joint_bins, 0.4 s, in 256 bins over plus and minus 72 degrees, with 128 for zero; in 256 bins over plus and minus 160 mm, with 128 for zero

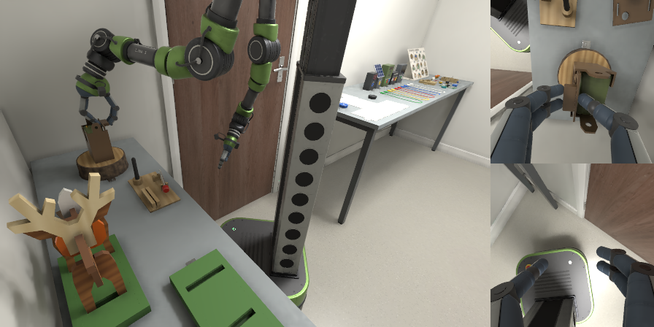R joints 40 -9 35 55 -59 4, 230 -202 651, 32 5 -95, -7 -99 -7, 70, tips 0 -44 145, 12 43 146, -12 43 146. L joints -17 13 83 -35 -78 -116, 573 133 975, -1 0 -100, 71 70 -1, 19, tips 0 17 145, 12 -19 146, -12 -19 146. Torso joints 816. Base. Camera 49 871 1312, 5 -85 -52, -99 -9 5

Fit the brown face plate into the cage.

128 128 128 128 128 128 142 128 128 128 128 128 128 128 128 128 117 122 129 100 133 147 49 128 130 128 128 126 128 128 126 128 128 128 128 128
